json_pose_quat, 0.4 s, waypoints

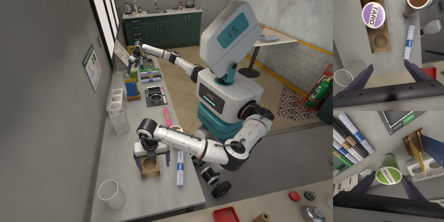R 365 -804 211, 26 -39 -89, 83 56 0, 92. L 561 144 198, 1 0 -100, -95 31 -1, 114. Base. Camera 644 498 862, -31 -67 -68, -89 46 -5
{"right": {"position": [0.365, -0.804, 0.211], "rotation": [0.210, 0.455, 0.858, -0.114], "gripper": 0.092}, "left": {"position": [0.561, 0.144, 0.198], "rotation": [0.001, -0.589, 0.808, -0.003], "gripper": 0.114}, "base": [0.000, 0.000, 0.000]}

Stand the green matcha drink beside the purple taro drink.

{"right": {"position": [0.372, -0.783, 0.322], "rotation": [0.225, 0.342, 0.909, -0.084], "gripper": 0.086}, "left": {"position": [0.577, 0.250, 0.197], "rotation": [0.002, -0.589, 0.808, -0.002]}}
